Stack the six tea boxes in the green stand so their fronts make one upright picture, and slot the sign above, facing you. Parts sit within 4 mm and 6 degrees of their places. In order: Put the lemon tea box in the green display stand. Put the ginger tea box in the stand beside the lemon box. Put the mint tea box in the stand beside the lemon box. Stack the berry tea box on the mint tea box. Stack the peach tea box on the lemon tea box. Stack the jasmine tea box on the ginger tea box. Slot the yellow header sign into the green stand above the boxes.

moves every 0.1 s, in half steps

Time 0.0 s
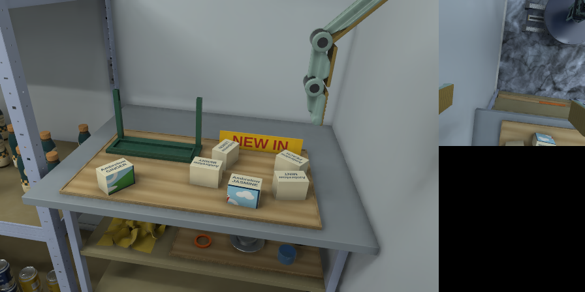C529 R555534334500600500401500514176e473392273

R500500500500500500460
R498504509500500500460
R492510520500502500460
R485518539500504500460
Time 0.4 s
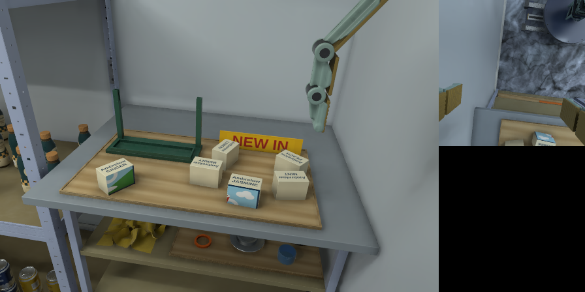C529 R554536337500600500401500515149e473392274

R478524557500504500460
R473532574500504500460
R467540586500504500460
R464546590502506500460
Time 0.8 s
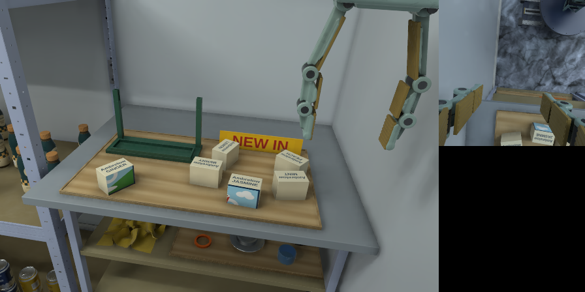C529 R548543354500600498402500519091e475395284

R465548592504508499471
R466550592504508501500
R466550590504508501500
R464552590504508501500
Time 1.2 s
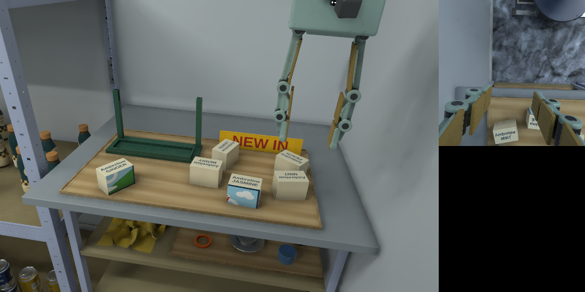C529 R540554373500600498403500525070e477402298

R465550592504510499500
R465552594504510499500
R465552592504510501500
R466552590504510501500
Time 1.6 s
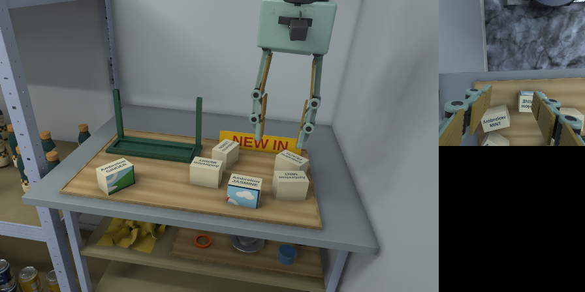C529 R533565393500600498405500532070e478410313

R466552592504510501500
R465552592504510499500
R466550592504510499500
R466552592504510499500
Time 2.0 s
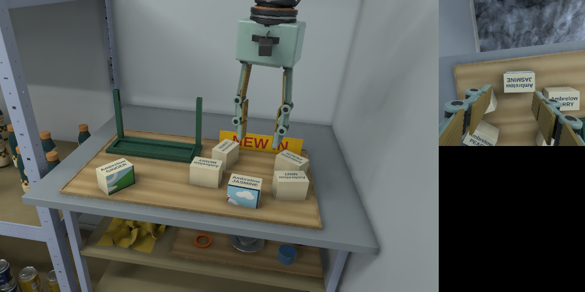C529 R525575412500600498408501539070e478420329

R467552594504510501500
R466552592506510501500
R466550592506508499500
R465550592504506499500
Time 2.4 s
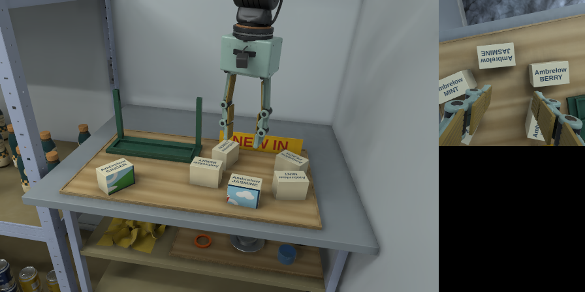C529 R518587432500600498411501545070e477433344

R465548594504506499500
R470542587504506499500
R472534577506506501500
R477526559506504501500
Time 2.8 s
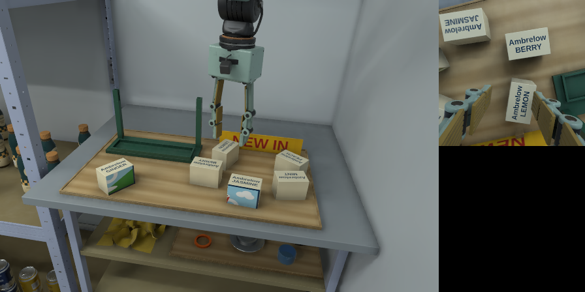C529 R511595450500600498413501549070e474446358

R486518543
R493512526504502499500
hold
hold
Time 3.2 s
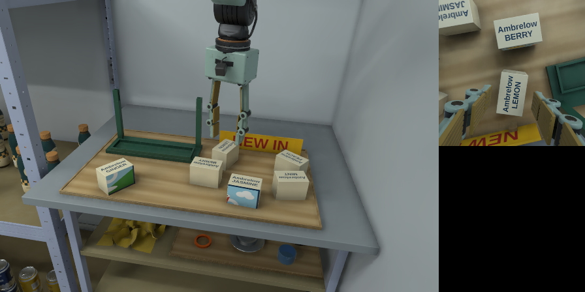C529 R509597454500600499414501550070e473450361

hold
R500502500
R500508502
R500514502
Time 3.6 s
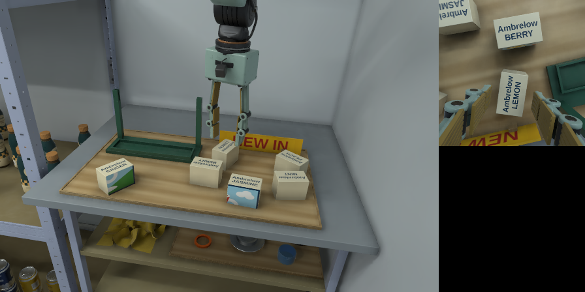C529 R509598454500600500414500550070e473450361

R500526502
R500534502
R500540502
R500538502
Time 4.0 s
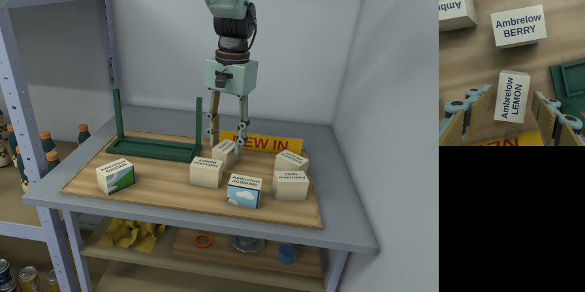C529 R510605455500600500414500550070e474454364

R500530500
R500522500
hold
hold
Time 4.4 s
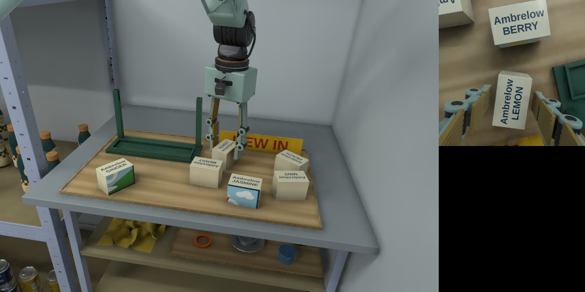C529 R510609455500600500414500550070e475456365

hold
R500500500500500500478
hold
hold
hold
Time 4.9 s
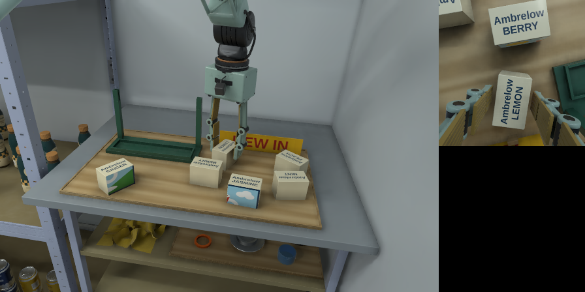C529 R510609455500600500414500550061e475456365

hold
hold
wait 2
R498488498500498500500
R493474497500494500500
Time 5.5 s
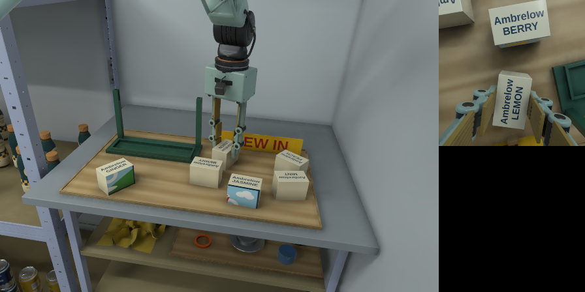C529 R509609455500600500413500550049e474456365

R483456497500484500500
R473450497500474500500
R462452495500462500500
R452460495500452500500
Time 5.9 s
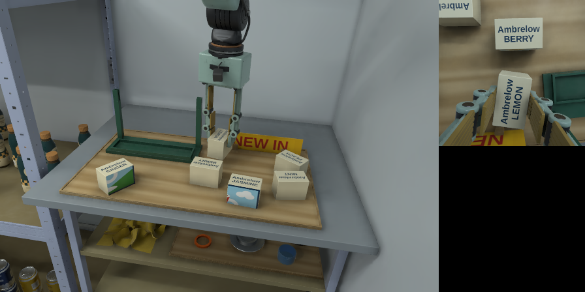C529 R504599454500600501405500533049e470448361

R442476497498440500500
R432490497498432500500
R425500500498430500500
R423500502498428500500
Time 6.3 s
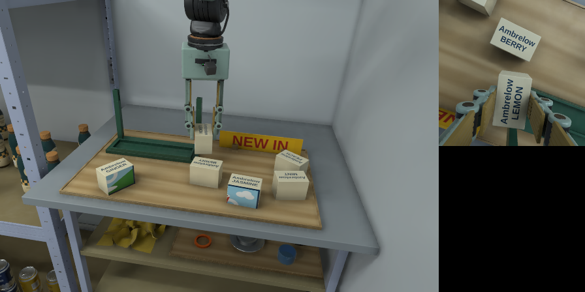C529 R490596453500600501401500485049e462444360

R422498509500428500500
R423500513500428502500
R424500516498430502500
R424500520498430500500
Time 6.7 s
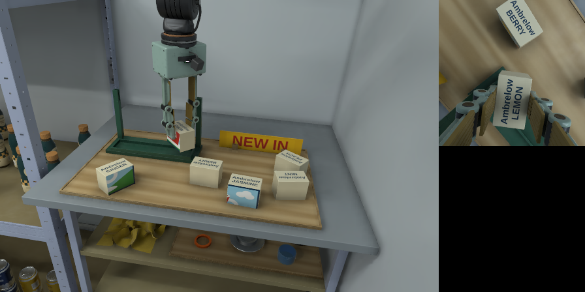C529 R473595456500600501423501436049e452442362

R429500522500430500500
R433500523500432502500
R445500523500440502500
R455500523500450502500
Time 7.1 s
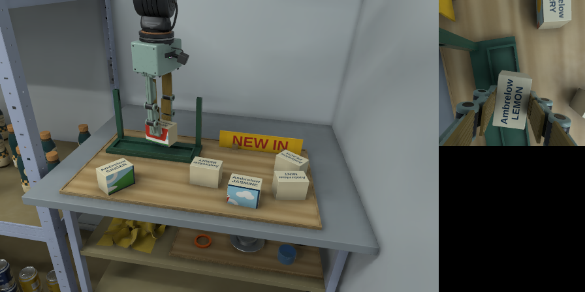C529 R459596461501600500463500407049e444444364

R465506517500462502500
R474516513500472502500
R485522507500484502500
R494520503502492502500
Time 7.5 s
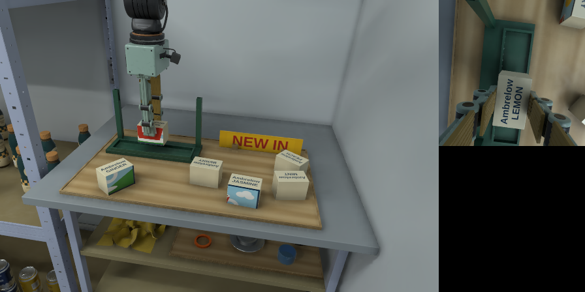C529 R453598464500600500485500401049e441447367

R498514500
hold
hold
hold
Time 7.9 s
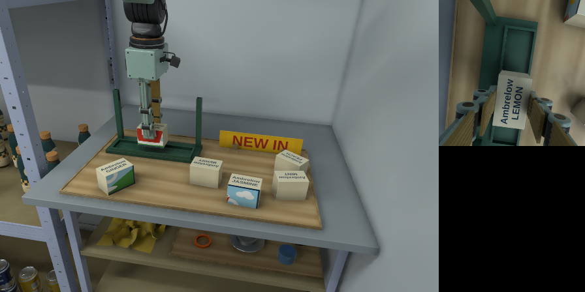C529 R453600464500600501486501401049e441447367

R500504502
R500508502
R500514500498500500500
R500516500
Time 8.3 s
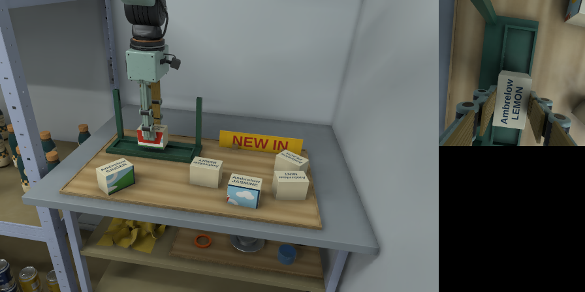C529 R453602464500600500486500401049e441449368

R500518502
R500518500
R500516500
R500510500
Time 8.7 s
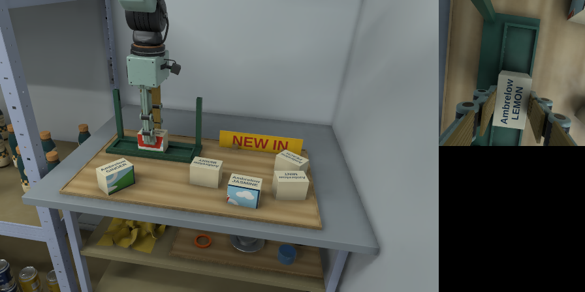C529 R453605464500600500486500401049e442451370

R500504500
hold
hold
R500500500500500500521
hold
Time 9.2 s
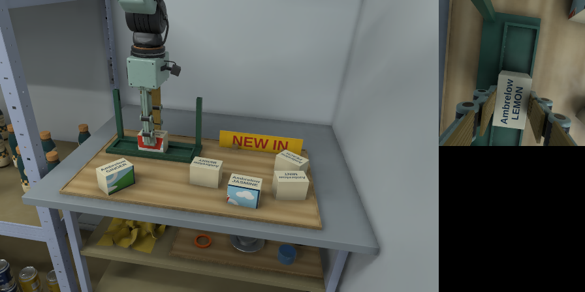C529 R453606464500600500486500401049e442451370

hold
hold
hold
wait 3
R500490500
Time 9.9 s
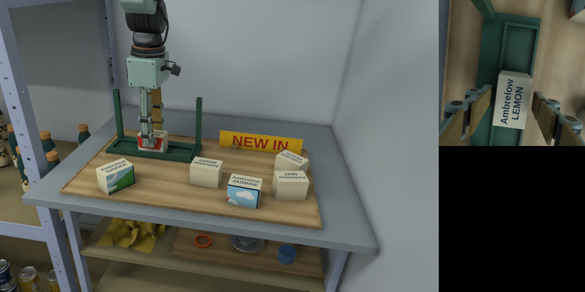C529 R453606464500600500486500401070e442451370

R500476498
R499460496
R499454494
R497458484500496500500
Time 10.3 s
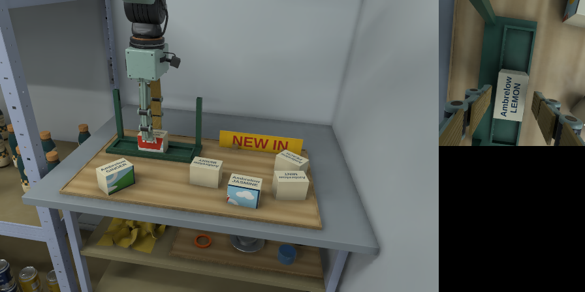C529 R453599463500600500486500401070e441447367

R496466468500490500500
R494482448500486500500
R492492434498484500500
R491502418498480498500
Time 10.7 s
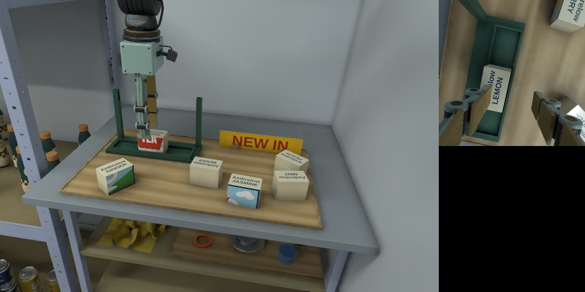C529 R452594453500600501496501400070e440437360

R489504408498476498500
R487506401498476500500
R487508401496476501500
R488508405496476501500
